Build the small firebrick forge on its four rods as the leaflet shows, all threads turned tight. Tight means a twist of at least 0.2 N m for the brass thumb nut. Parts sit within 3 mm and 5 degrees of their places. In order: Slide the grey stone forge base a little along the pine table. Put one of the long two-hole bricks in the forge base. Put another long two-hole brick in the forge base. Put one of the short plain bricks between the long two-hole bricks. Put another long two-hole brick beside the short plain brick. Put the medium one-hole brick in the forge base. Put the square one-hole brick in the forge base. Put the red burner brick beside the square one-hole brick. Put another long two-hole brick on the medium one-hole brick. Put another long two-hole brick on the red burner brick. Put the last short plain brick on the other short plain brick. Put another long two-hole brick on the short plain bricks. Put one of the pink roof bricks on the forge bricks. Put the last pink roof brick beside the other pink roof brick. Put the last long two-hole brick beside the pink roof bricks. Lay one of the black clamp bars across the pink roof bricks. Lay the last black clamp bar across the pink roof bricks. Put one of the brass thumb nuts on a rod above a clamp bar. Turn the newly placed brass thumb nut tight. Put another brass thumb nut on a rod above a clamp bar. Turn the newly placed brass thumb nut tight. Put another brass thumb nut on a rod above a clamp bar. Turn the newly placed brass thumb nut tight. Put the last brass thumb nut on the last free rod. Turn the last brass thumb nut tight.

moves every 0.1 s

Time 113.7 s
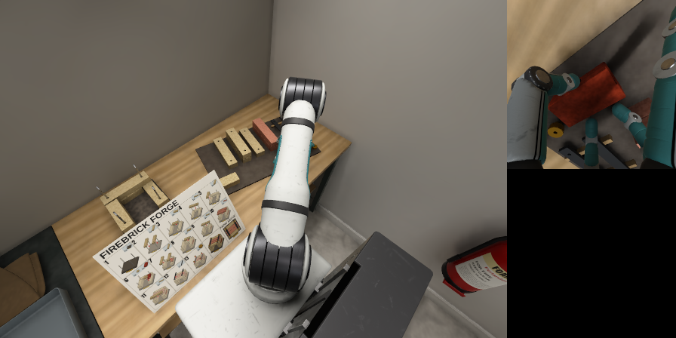C552 R543711443500600500452500588058t500463646i611464631m522530647r478530646l388464630e527582366

R500506498i502499498
hold
hold
Ri500500499
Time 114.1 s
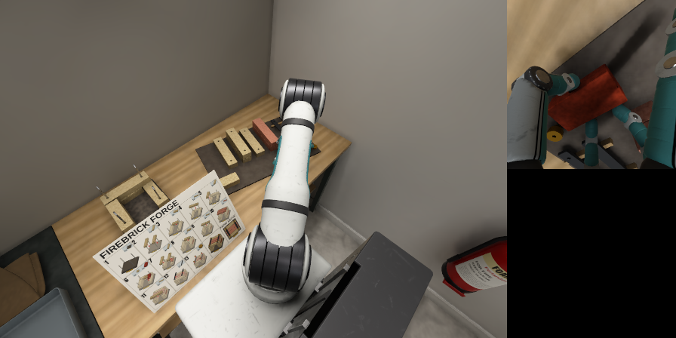C552 R543712443500600500452500588058t500463646i613463629m522530647r478530646l388464630e527583367

Rt500503500m498497500r502498500l499499499
Rt500504500m497496500r503496500
Rt500504500m497496500
Rt500504500m500501500r503496500l499500499
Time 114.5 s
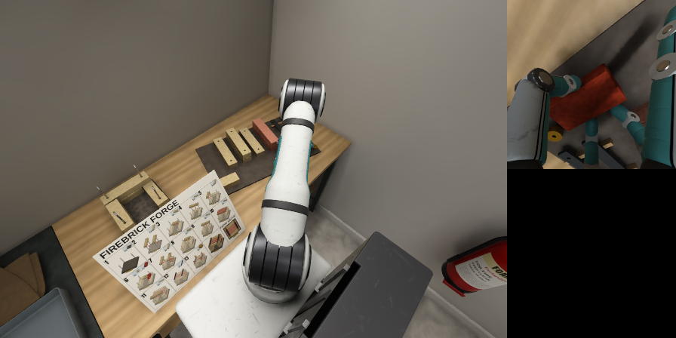C552 R543712443500600500452500588052t500466647i609465633m520528647r480528647l388463630e527583367

Rt500504499m497496499r502497499
Rt500517492i502499498m490486493r509488494l502501502
Rt500528485i499500501m484477487r515479488l504502504
Rt500532481i496501503m483475484r517476485l507502506
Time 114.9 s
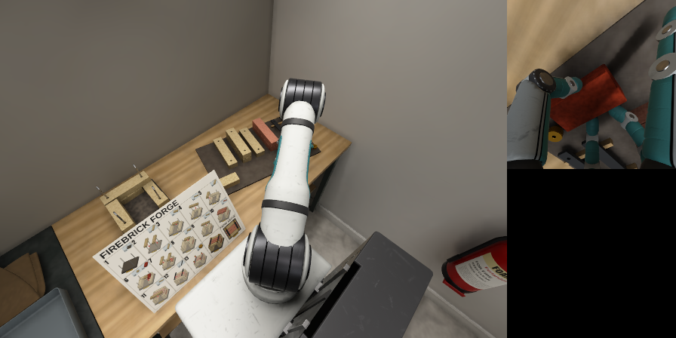C552 R543712443500600500452500588047t500468646i607465634m517527646r484526646l391465633e527583367

Ri495502504m484474484r515476485l507502506
Ri495502504m486474485r513476486l507502505
Rt500531482i494502504r511476487l505502504
Ri495502504r510476487
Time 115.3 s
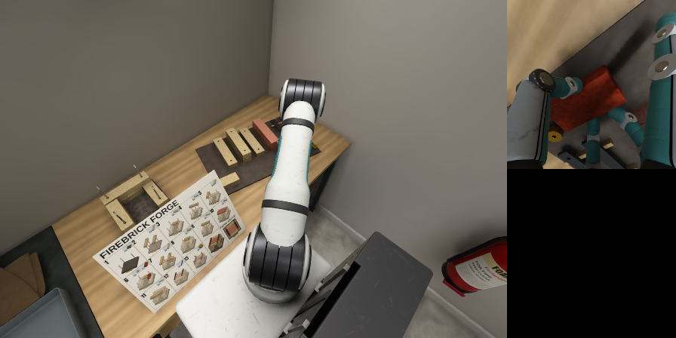C552 R543712443500600500452500588045t500469646i601467639m516526646r485526645l398467639e527583367

Ri496501503m487474485l504501503
Ri506498495l494498495
Rl494498495
hold
Ri507498495l494498495
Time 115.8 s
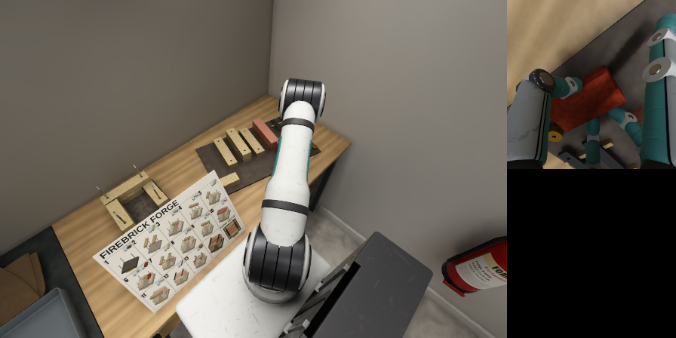C552 R543712443500600500452500588045t500468646i601467639m516526646r485525645l397466638e527583367

Rl494498495
Rl494498495
Ri506498495l494498494
hold
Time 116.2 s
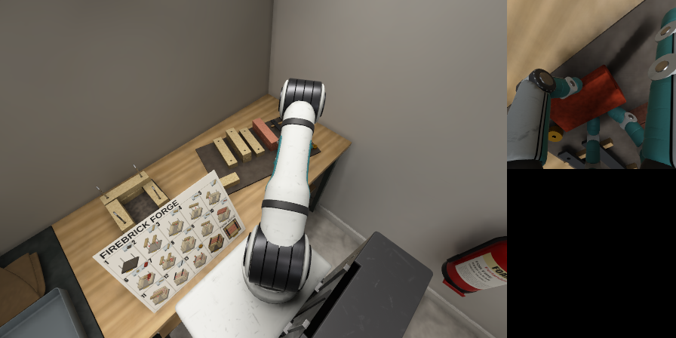C552 R543712443500600500452500588045t500468646i607465634m516526646r485525645l392465634e527583367

hold
hold
R498484499500501500500
R493468498500503500500
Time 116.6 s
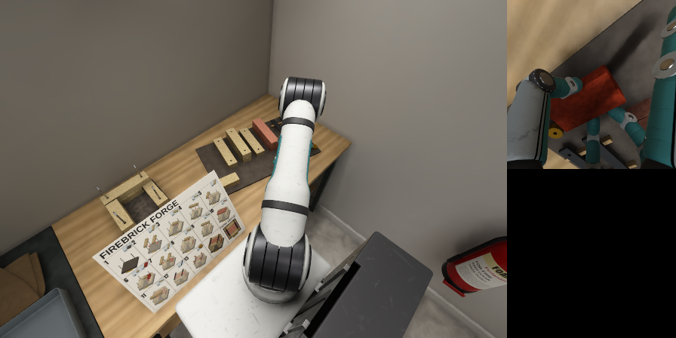C552 R543708443500600500453500588045t500468646i610464632m516526646r485525645l393465634e526582366

R481459496501507500500
R468461493500512500500
R455470492500516500500
R448482491500519500500
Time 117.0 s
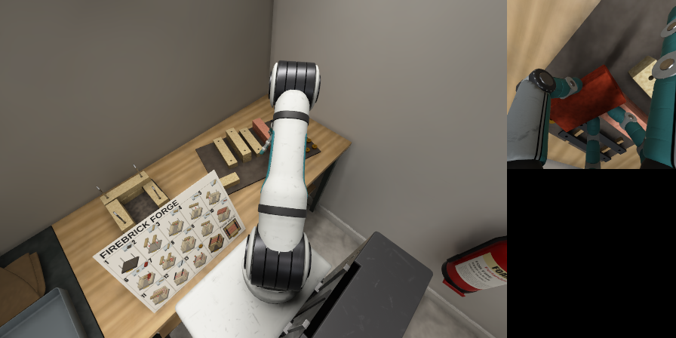C552 R527694440500600500471500596045t500468646i610464632m516526646r485525645l393465634e519569361

R445491490500521500500
R445493490500521500500
R445493490500521501500
R445493490500521501500
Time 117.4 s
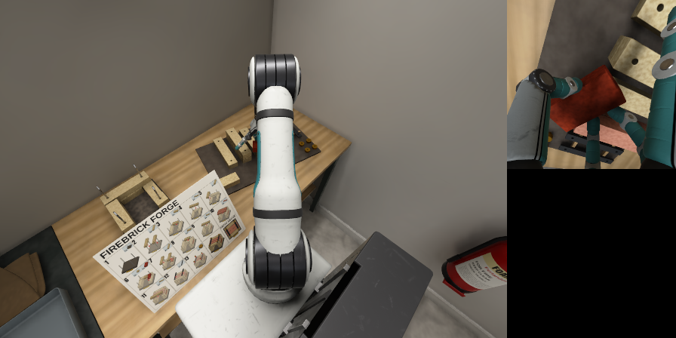C552 R504692437500600500502500600045t500468646i610464632m516526646r485525645l393465634e508564358

R445494489500521501500
R444494488500520500500
R445493486500518500500
R446493484500517501500
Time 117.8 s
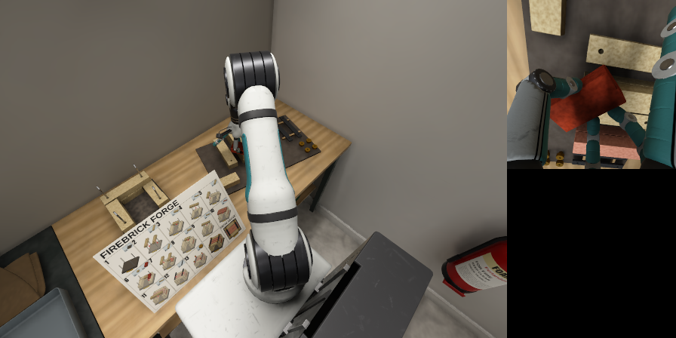C552 R480689432501600500530499596045t500468646i610464632m516526646r485525645l393465634e497562355

R447493483500516501500
R447493482500515500500
R447493480500514500500
R448494478500512501500
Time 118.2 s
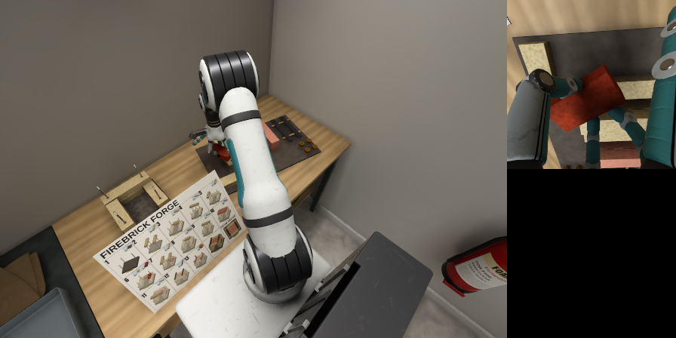C552 R457687424501600500550499587045t500468646i610464632m516526646r485525645l393465634e487560351

R449494476500511501500
R450493475500509500500
R451493474500508500500
R451494473500507501500
